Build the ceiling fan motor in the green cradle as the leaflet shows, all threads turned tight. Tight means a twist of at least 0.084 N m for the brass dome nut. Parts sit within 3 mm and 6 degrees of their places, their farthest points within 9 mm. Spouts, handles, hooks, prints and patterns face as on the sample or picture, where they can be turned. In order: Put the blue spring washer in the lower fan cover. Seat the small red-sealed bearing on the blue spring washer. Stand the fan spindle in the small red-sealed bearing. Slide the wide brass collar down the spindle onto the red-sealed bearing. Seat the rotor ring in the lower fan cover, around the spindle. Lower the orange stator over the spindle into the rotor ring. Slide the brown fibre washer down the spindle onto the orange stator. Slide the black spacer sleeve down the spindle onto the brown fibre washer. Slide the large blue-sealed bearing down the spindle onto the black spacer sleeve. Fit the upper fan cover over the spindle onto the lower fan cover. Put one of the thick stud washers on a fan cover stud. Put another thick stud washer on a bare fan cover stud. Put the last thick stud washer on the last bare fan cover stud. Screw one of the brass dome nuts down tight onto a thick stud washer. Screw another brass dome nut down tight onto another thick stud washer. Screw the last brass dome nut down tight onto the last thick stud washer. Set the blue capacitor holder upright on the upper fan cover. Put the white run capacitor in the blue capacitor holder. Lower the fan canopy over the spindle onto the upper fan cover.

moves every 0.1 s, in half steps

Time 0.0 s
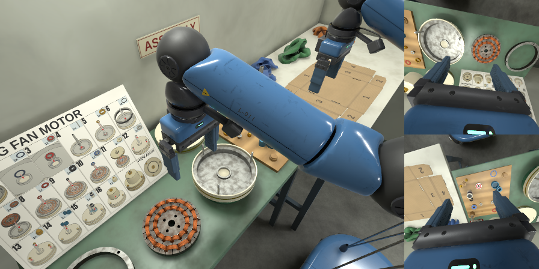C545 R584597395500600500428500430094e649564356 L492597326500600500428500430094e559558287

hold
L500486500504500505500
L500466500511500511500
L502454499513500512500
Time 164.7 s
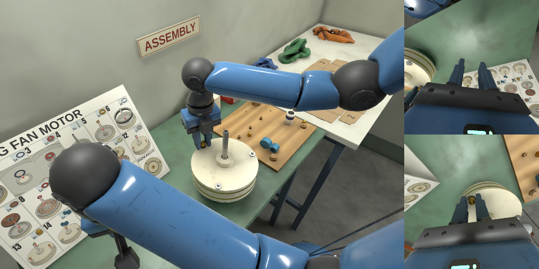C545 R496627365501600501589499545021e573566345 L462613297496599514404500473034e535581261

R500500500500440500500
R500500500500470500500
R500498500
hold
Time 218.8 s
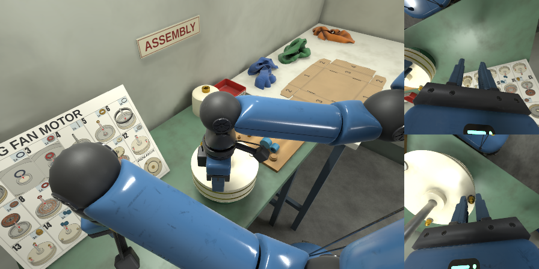C545 R505626331500600500502500400021e585574332 L462613297496599514404500473034e535581261

R502500499500390500500
R502500499500390500500
R500500500500392500500
R500500500500392500500
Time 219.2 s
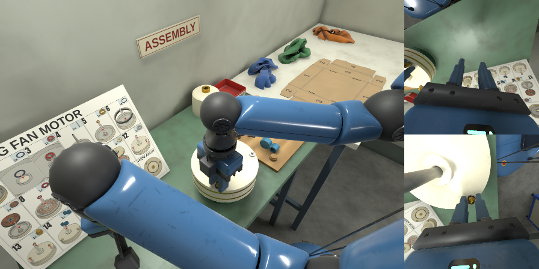C545 R506627331500600500575500434021e585574332 L462613297496599514404500473034e535581261

R500498500500390500500
R500498500500390500500
R500498500500390500500
R500500500500390500500
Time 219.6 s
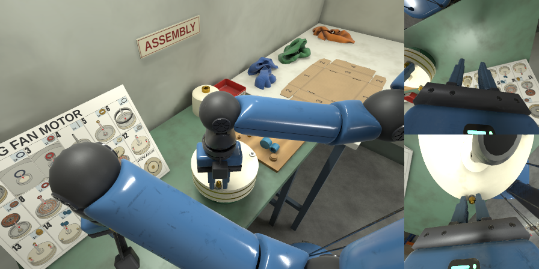C545 R505626331500600500599500512021e585574332 L462613297496599514404500473034e535581261

R500500500500390500500
R500500500501402502500
R502500499500424500500
R502500499500452500500
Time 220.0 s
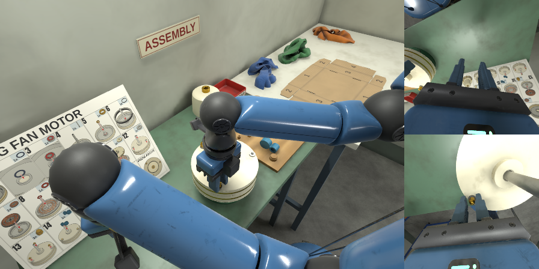C545 R506627331500600500567500574021e585574332 L462613297496599514404500473034e535581261

hold
R500500500500496500500
hold
R500498500500500500479
hold
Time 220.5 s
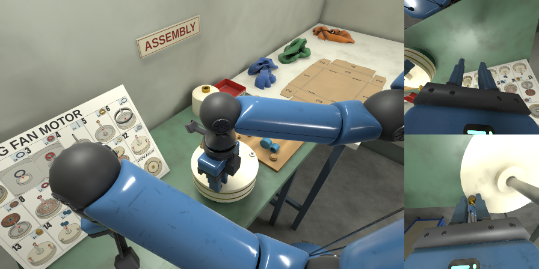C545 R505626331500600500560500580021e585574332 L462613297496599514404500473034e535581261

hold
hold
hold
hold
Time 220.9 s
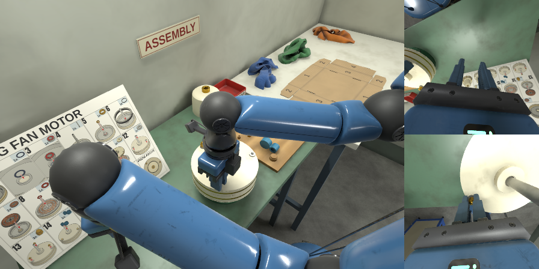C545 R506626331500600500560500580012e585574332 L462613297496599514404500473034e535581261

R500500500500526500500
R500500500500570500500
R500500500500600500500
R500500500500608500500
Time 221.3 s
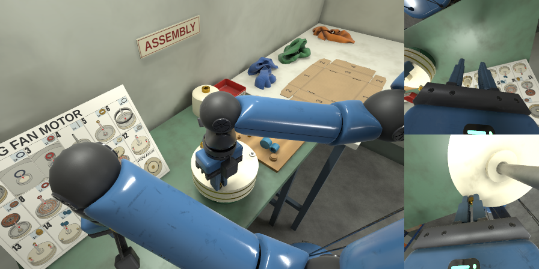C545 R506626331500600500584500555012e585574332 L462613297496599514404500473034e535581261

R499500498500610500500
R499500498500610500500
R499500498500608500500
R499500498500608500500
